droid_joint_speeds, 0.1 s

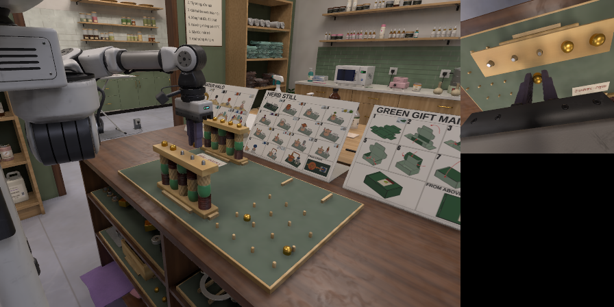R joints -76 104 71 135 67 92 118, 555 27 190, 1 0 -100, -1 100 0, 18. Torso joints 604. Base. Camera 137 -560 431, 64 68 -36, 73 -69 1

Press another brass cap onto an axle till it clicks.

[-0.25, -0.05, -0.18, 0.19, -0.11, 0.07, 0.02, 0.93, 0.000, 0.000, 0.000, 0.00]
